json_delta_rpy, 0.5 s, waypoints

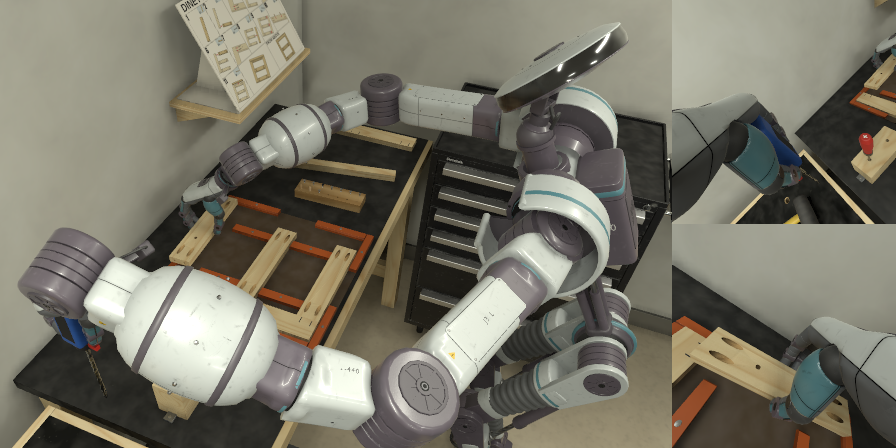R 890 116 84, 0 1 -100, 100 2 0, 52, tips 21 22 153, 29 94 155, 6 95 154. L 707 707 425, 1 -1 -100, -95 31 -1, 34, tips 28 -31 153, 29 -88 155, 6 -84 154. Base. Camera 151 1097 1154, 26 -70 -66, -93 -37 3

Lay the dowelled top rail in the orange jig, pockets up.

{"right": {"position": {"x": -0.9, "y": 1.1, "z": -26.7}, "rotation": {"roll": -0.5, "pitch": 0.0, "yaw": -1.8}, "grip": 0.31, "thumb": {"thumb_x": 2.5, "thumb_y": 35.7, "thumb_z": -9.8}, "index": {"index_x": -0.3, "index_y": -23.8, "index_z": -5.1}, "middle": {"middle_x": 0.2, "middle_y": -12.7, "middle_z": -3.1}}, "left": {"position": {"x": -0.4, "y": -0.5, "z": 1.5}, "rotation": {"roll": 0.0, "pitch": -0.1, "yaw": -0.1}, "grip": 0.16, "thumb": {"thumb_x": -0.9, "thumb_y": -35.1, "thumb_z": -12.1}, "index": {"index_x": 0.8, "index_y": 24.7, "index_z": -7.3}, "middle": {"middle_x": 0.6, "middle_y": 13.1, "middle_z": -5.2}}, "base": {"forward": 0.0, "left": -0.1, "turn_left": 0.0}}
